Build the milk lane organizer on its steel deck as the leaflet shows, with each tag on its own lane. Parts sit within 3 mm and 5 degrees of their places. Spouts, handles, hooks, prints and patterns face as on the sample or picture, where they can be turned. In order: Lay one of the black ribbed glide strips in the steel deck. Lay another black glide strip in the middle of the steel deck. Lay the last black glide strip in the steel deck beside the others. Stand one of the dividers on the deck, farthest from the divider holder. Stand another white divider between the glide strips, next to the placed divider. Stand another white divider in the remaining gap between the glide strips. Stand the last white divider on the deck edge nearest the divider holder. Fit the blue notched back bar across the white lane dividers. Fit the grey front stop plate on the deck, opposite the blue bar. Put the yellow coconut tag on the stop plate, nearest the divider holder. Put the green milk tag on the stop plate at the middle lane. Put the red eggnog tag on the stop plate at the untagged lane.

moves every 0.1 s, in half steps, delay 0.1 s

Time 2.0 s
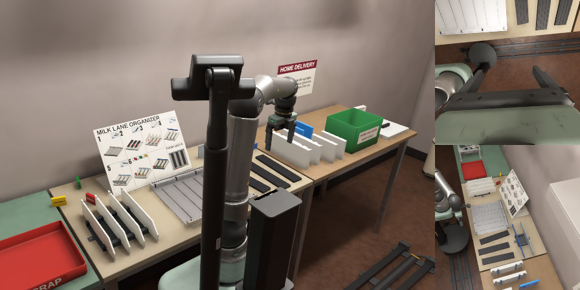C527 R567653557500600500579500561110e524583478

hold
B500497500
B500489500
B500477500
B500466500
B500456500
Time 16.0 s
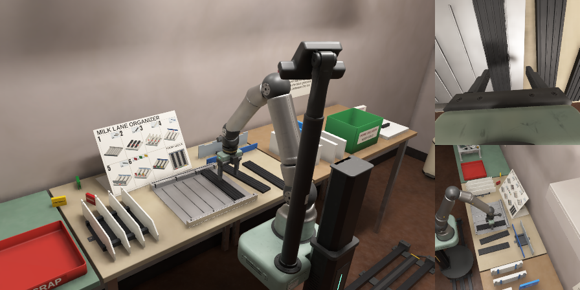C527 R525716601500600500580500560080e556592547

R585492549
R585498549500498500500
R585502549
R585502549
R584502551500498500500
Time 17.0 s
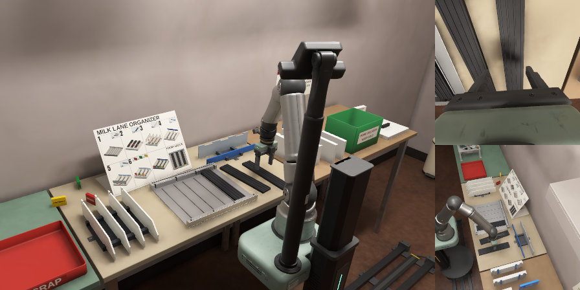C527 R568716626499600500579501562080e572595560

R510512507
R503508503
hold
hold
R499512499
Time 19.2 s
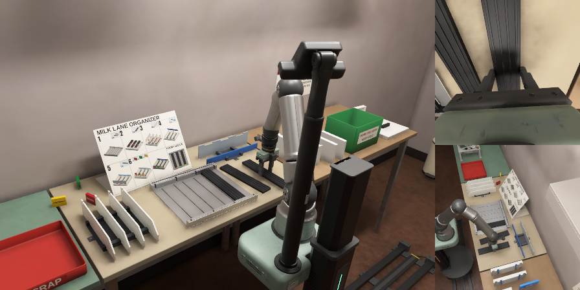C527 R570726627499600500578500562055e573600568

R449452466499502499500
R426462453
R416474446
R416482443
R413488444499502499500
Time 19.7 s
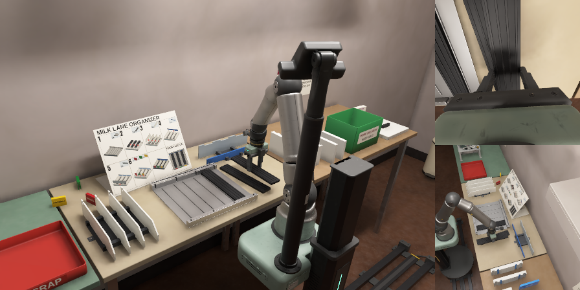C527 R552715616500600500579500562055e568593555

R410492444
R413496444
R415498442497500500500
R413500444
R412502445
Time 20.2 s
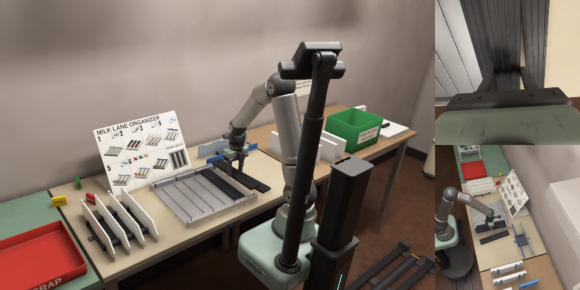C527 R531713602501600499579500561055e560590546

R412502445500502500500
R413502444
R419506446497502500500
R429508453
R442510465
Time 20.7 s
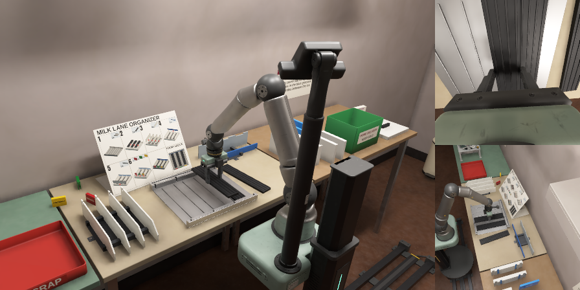C527 R505715585502600497580500560055e551592542

R458510472
R474510484
R488508492
R496506496
R499502499
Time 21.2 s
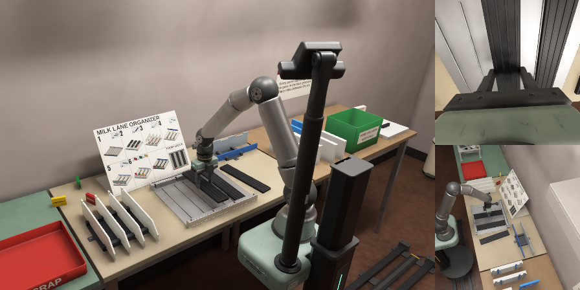C527 R496717580501600497580500560055e545594542

hold
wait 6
R500502500
R500506500
R499510501
R500510500
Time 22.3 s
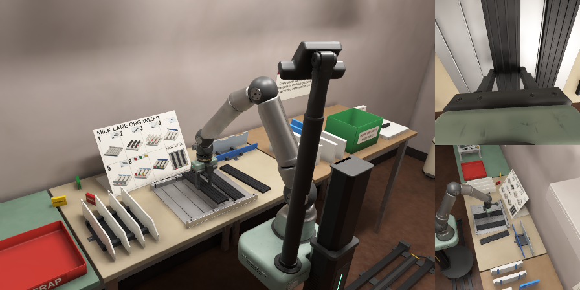C527 R496718580501600497580501560055e545594542

R501508501
R501508501
R497508503
R496506504
R496506504
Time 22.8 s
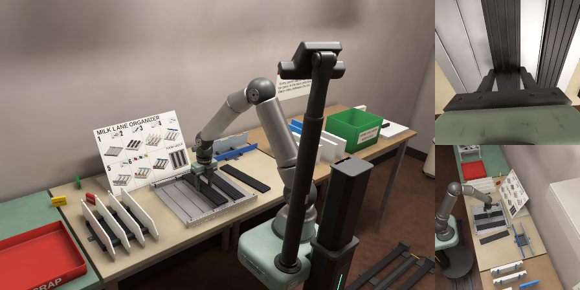C527 R496721580501600497580501560055e543596543

R499508501
R500510500
R500510500
R500510500
R500510500501500501500
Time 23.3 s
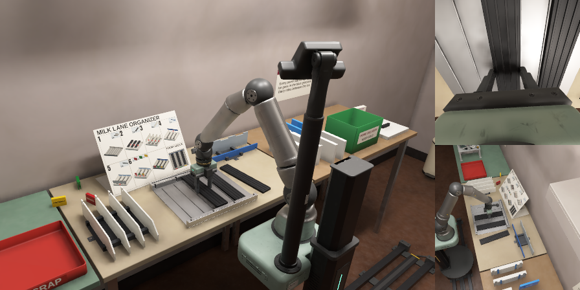C527 R496723581501600497580501560055e542597545

R500510500
R500508500503500500500
R501508499504500501500
R501508499
R500506500501500501500
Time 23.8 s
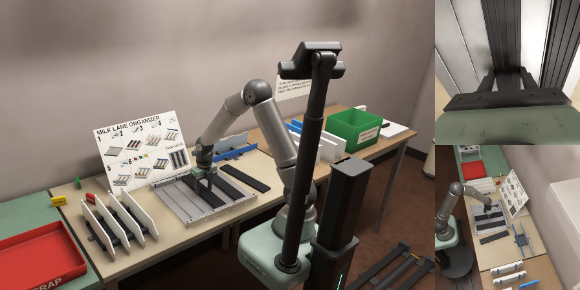C527 R496726580500600500580500560055e540597545

R500506500
hold
hold
R500500500
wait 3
R500500500500500500525
hold
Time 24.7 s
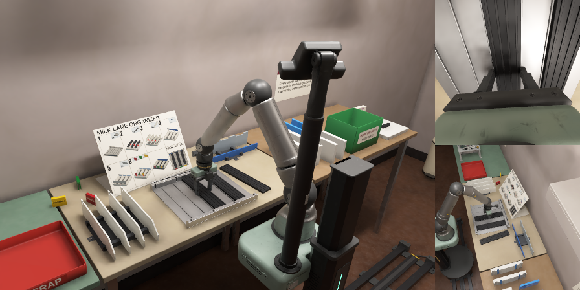C527 R496727580500600500580500560057e540597545

hold
hold
R500498500
R500490500
R504478501
R515458511500498500500
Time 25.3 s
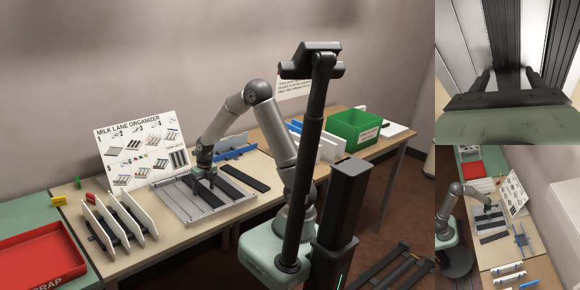C527 R496725580500600500580500560080e541597544

R532446524
R557456545500496500500
R577474561500494500500
R586488566500494500500
R587496568500492500500
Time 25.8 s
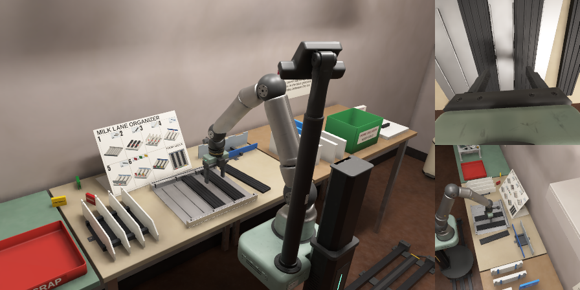C527 R510715591500600500578500563080e552592543

R587500568499492499500
R587502568499494499500
R584502565501494499500
R580504561501494499500
R567510551500496500500
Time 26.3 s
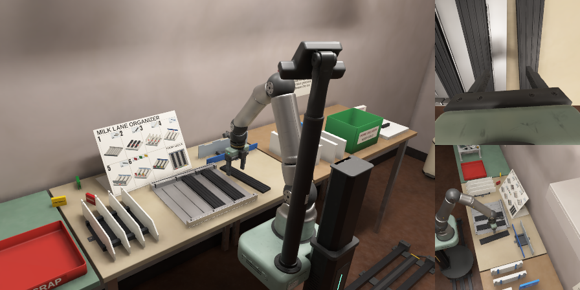C527 R534715610500600500573500568080e561592551

R548514539500496500500
R528516523
R515514511
R504508504
hold
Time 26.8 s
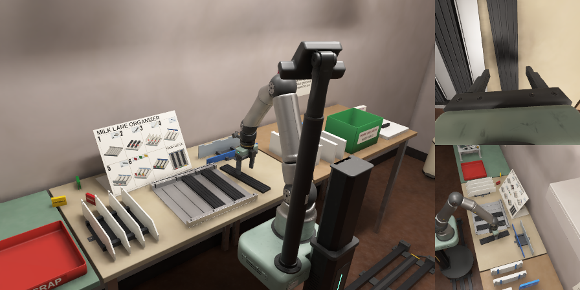C527 R544718617500600500572500570080e564595557

hold
R500512500
R500526500
R500536500
R501540499
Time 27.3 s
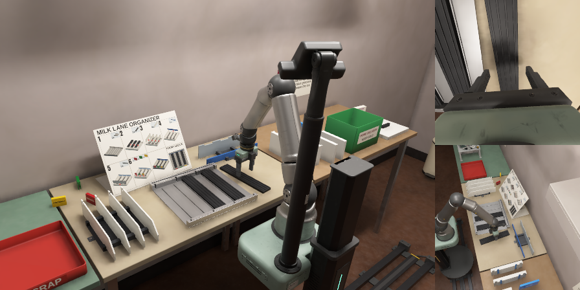C527 R544721617500600500572500570080e563596559

R501532499
R499522499
R499510499
hold
hold
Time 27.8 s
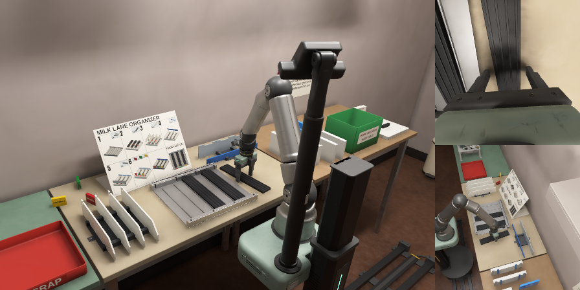C527 R544729617500600500572500570080e562599564

R501500501500500500460
R501500501500500500460
R500500500500500500460
R500500500500500500490
R500498500500500500490
R500490500500500500490
R500478500
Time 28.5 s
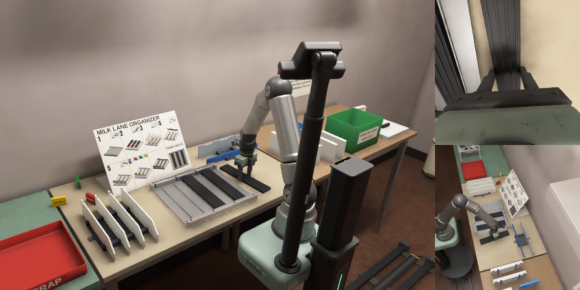C527 R544729617500600500572500570055e562599564

R497460500
R494440500
R487420499500502500500
R474412498
R447426495500504500500
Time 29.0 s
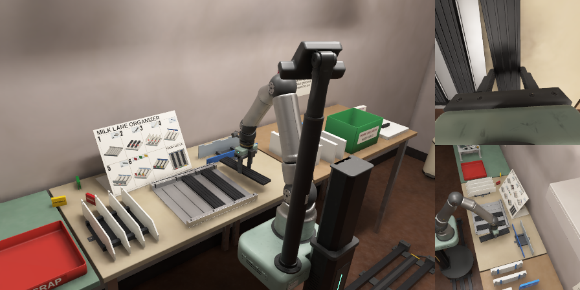C527 R542715617500600500572500569055e564594555

R425452490499504499500
R411478475499502499500
R411494461499504499500
R415498448
R420500439499504501500
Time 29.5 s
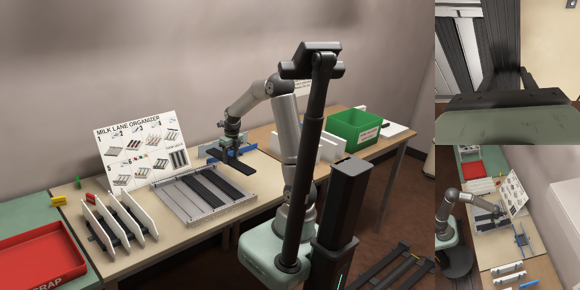C527 R523704612501600499575500567055e559592549

R425500430499504501500
R430500426500504500500
R431500425499504499500
R431500425497504500500
R432504426497504500500
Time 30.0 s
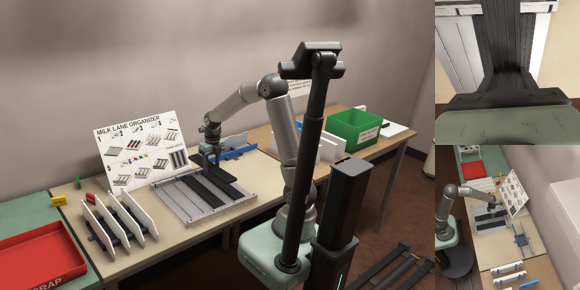C527 R502704593501600499577500564055e553591542

R431506425
R430512426500504500500
R432520429500504500500
R441530437
R453538448499502499500
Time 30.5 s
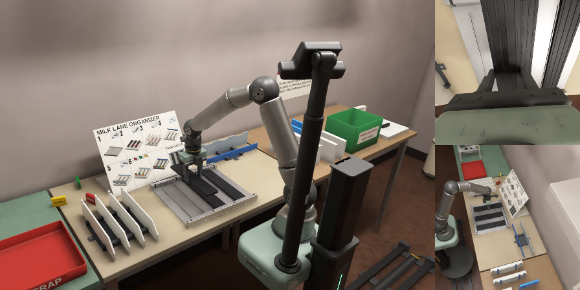C527 R483706572502600498580500561055e544593538

R468540464
R482538481
R493528493
R497518497
R499508499
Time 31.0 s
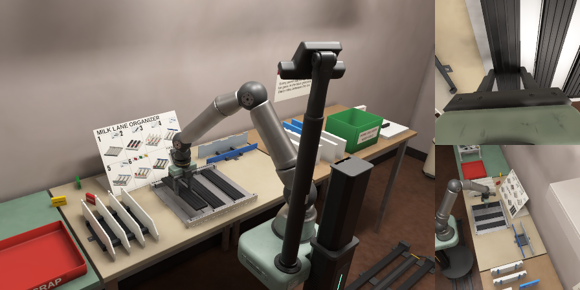C527 R475716564503600497580500560055e535598538

hold
hold
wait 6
R501504501
R501508501
R500510500
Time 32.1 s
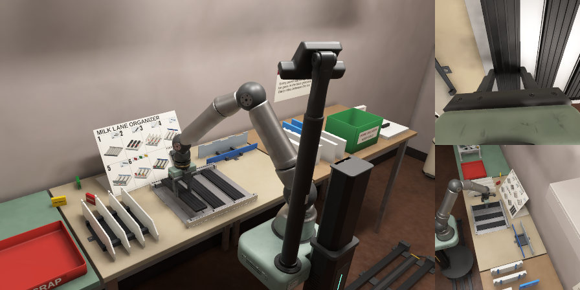C527 R475718564502600497580500560055e534598538

R500510500
R499510501
R499508501
R497506503
R497506506
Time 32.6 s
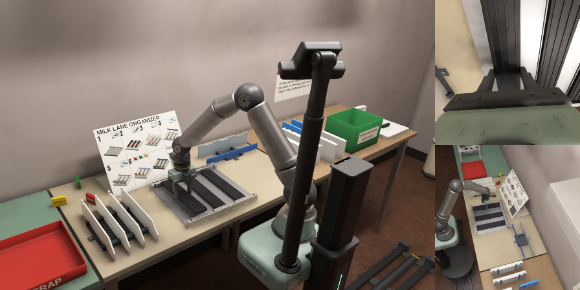C527 R474721564502600497580500560055e533600539

R499508504
R499508501501502501500
R499510501
R499510501
R499512501500500500500
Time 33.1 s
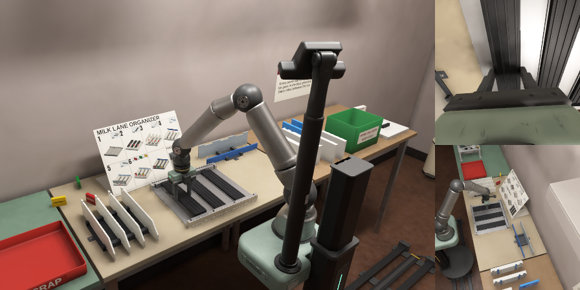C527 R474723564502600498580500559055e532601539

R500510500501500501500
R500508500503500503500
R500508500
R500508500501500501500
R500508500501500501500
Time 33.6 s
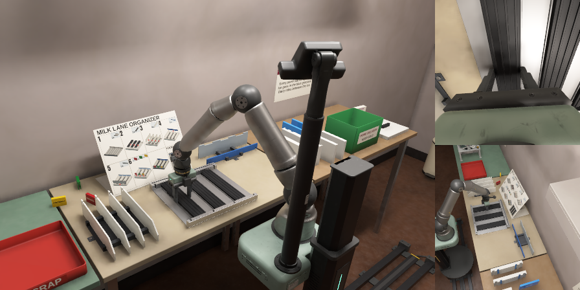C527 R474726564501600499580500559055e531601540

R501506499
R501506499
hold
hold
R500500500500500500500
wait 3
R500500500500500500525
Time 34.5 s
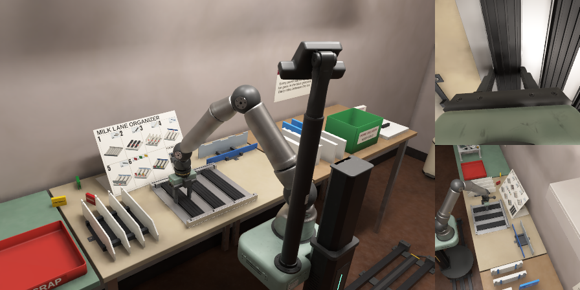C527 R474727564500600500580500559055e530601539

hold
hold
hold
R500498500
R500492500
R501480499500496500500
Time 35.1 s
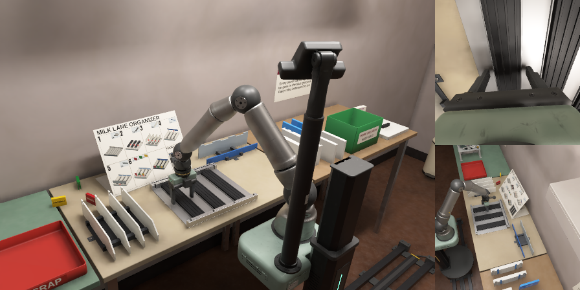C527 R474726564500600500580500559080e530601539

R501462499500486500500
R499446499501472501500
R494438497503456503500
R490442493501442501500
R488448492501438501500
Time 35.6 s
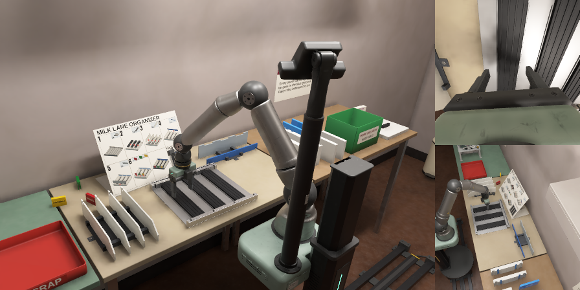C527 R474717564499600501570500571080e537596537

R487452491502438504500
R483456489502438504500
R480462487500438503500
R477468481500438503500
R475470480499438504500
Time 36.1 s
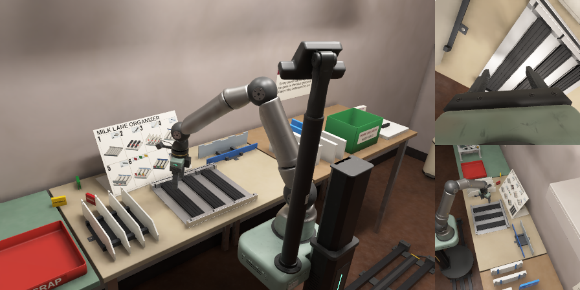C527 R469702561495600500512500599080e544593537

R472474480499438504500
R472478480499438504500
R472484477499436504500
R470486477499436504500
R469490474497438503500
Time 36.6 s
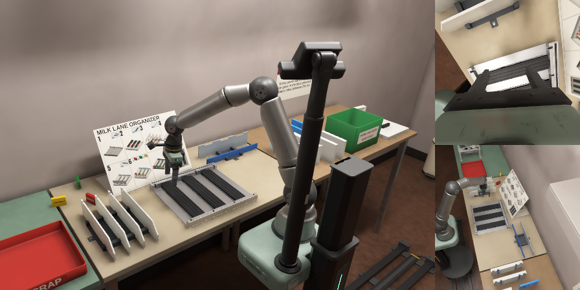C527 R462695555492600496453500589080e544594540

R469492474497438503500
R469496474497438503500
R469498474497438503500
R468500473496438502500
R468502473496438502500
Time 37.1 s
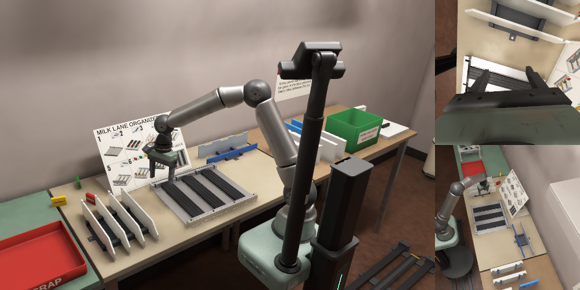C527 R453693548494599489412500547080e539598546

R468502473497438500500
R466500471497438500500
R465502470496438502500
R464504469494438500500
R462506467496440499500
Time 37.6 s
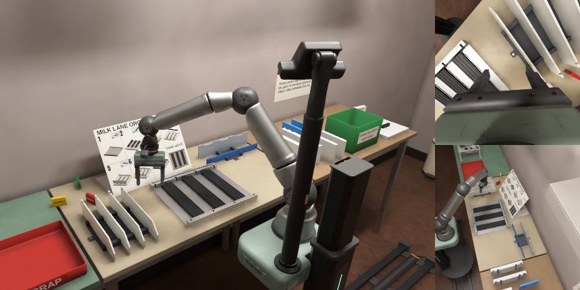C527 R444694540502599484401500488080e529608551

R462508470499444499500
R467510474499454499500
R472512477497466500500
R483514486497476500500
R493510493500486500500
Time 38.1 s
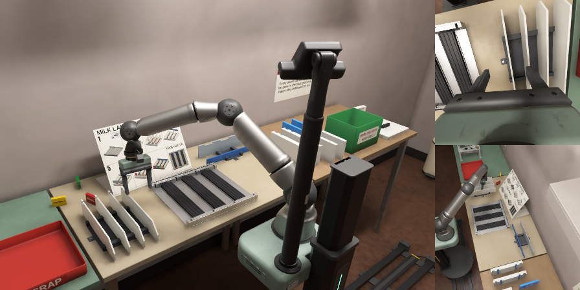C527 R435696533511598484417500444080e516619550

R497506497
hold
hold
R499508501500500500460
R500522500
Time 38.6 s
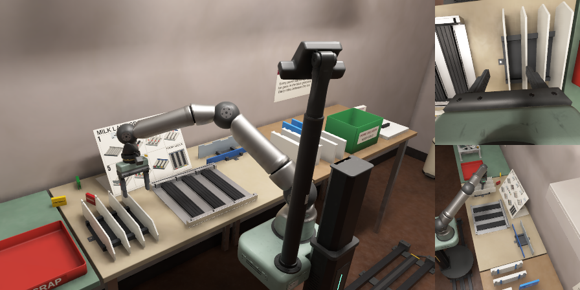C527 R434697532512598485421500439080e515621550

R500542500
R500556500
R500564500
R500562500
R500552500
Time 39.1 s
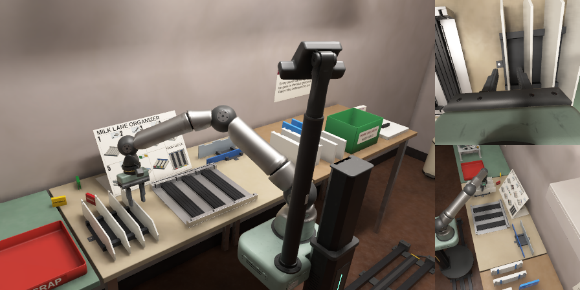C527 R433709532512598485421500438040e512625552

R500538500
R500524500
R500516500
hold
hold
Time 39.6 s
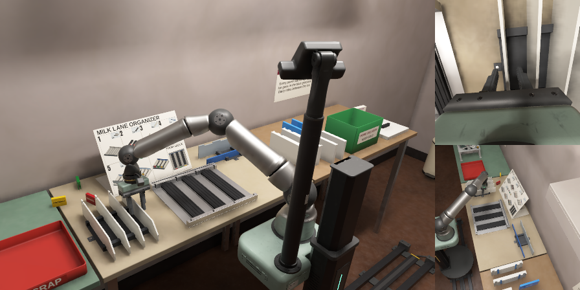C527 R434719532512598485421500438040e510629553

hold
R500500500500500500460
hold
hold
hold
hold
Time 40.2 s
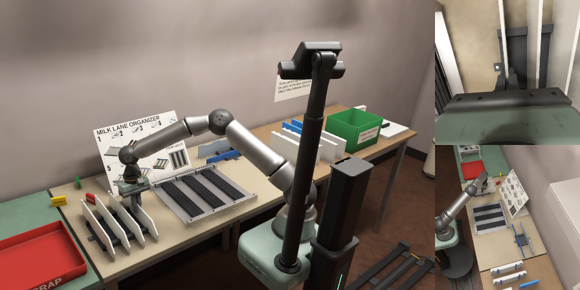C527 R434719532512598485421500438005e510629553

hold
R500494500
R500486500
R504470504500502500500
R512454508500504500500
R530450523500518500500
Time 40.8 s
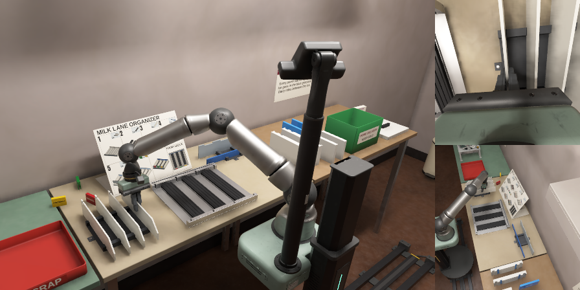C527 R434716532512598485421500439005e511627552

R557462542500538500500
R574478555500552500500
R574486555500558500500
R568490550499562499500
R565494547499562499500
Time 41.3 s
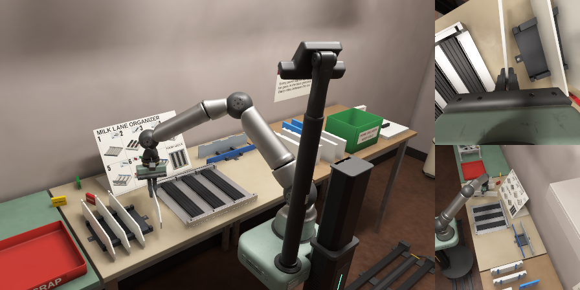C527 R449707543505598482404500472005e528612557

R561496546501560499500
R557496545501560499500
R555498543501562499500
R554498542500562500500
R552498541500560500500
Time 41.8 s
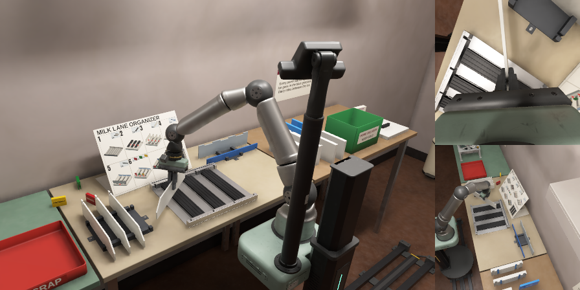C527 R466706556495598482405500531005e544600554

R552498541501560499500
R552498541501560499500
R552498541501560499500
R554500542501560499500
R552500541501560499500
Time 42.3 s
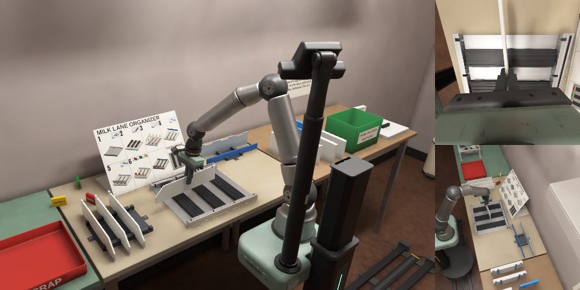C527 R480706567486598489438500579005e555592547

R552500541500562500500
R554500542500562500500
R555500543500560497500
R557500545500560497500
R558502546500560500500
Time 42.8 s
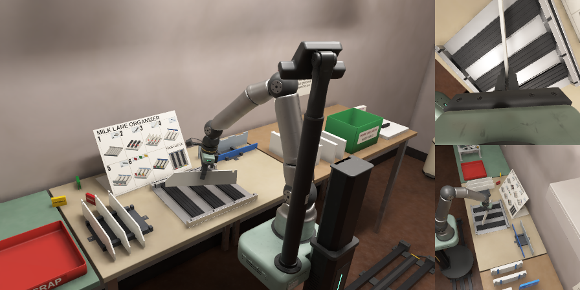C527 R495706579483599498493500600005e561588541

R561502546500560500500
R565502547500562497500
R568502550500562497500
R570504551501558499500
R570508551500554500500
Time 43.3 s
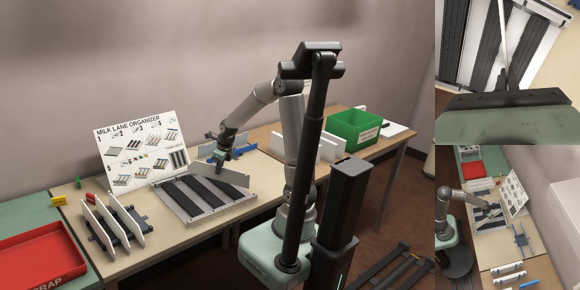C527 R511707590485599507545500589005e565587538

R562508545500544500500
R549508535500532500500
R535510524500522497500
R519510515500512497500
R507506507500506500500
